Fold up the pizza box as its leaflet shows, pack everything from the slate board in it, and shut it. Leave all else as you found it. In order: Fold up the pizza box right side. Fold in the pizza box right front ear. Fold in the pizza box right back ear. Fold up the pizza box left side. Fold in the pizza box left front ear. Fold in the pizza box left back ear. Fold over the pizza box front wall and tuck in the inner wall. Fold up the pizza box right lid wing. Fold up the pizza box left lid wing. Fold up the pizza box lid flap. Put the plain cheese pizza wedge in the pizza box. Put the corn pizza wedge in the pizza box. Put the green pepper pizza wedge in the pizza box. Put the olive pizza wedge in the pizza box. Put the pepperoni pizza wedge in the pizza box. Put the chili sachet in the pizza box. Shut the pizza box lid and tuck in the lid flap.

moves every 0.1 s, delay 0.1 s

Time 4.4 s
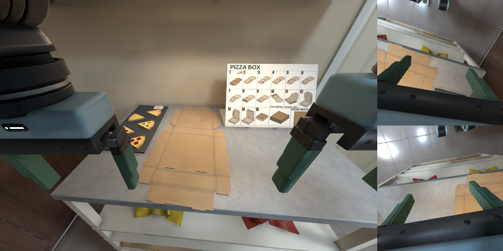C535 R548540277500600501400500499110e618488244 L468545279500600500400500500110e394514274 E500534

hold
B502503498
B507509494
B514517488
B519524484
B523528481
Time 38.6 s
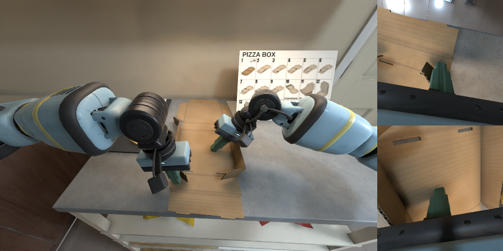C539 R525591329451587505413451507000e613554282 L496587300518598498402518508000e407540295 E503539

L509499525501500513500e534484508
L502499524501500510500e522487504
L498499521501500506500e511495502
L499497508501500503500
L502490496
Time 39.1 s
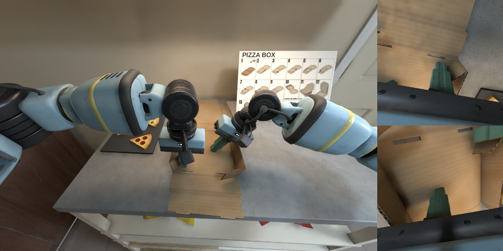C539 R525591329451587505413451507000e613554281 L499586311500600499400500508000e423535299 E503539

L501478489
L498471491
L495477509500500498500
L492488530499500496500
L489496543499500494500e488504498
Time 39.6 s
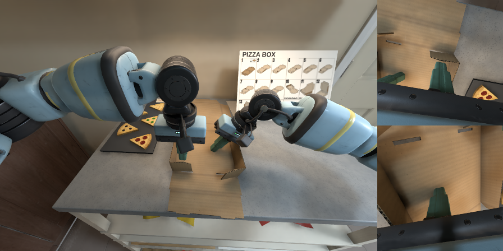C539 R525591329451587506413451507000e613554282 L498575311502600500400502508000e422530298 E503539

L489499547499500494500
L489500548500500494500
L489501547500500494500
L489501547500500494500
L489501548500500495500
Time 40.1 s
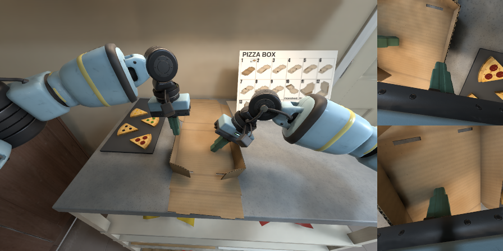C539 R525591329451587505413451507000e613554281 L492574335514599499401514508000e419534298 E503539

L489501548500500495500e512501503
L489500548500500495500
L490499546501500495500
L491501543500500495500
L494501530500500496500
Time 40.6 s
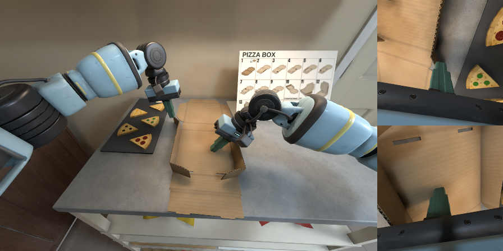C539 R525591329451587505413451507000e613554282 L486574360523597498403523508000e427536300 E503539

L498501513
hold
hold
hold
hold
hold
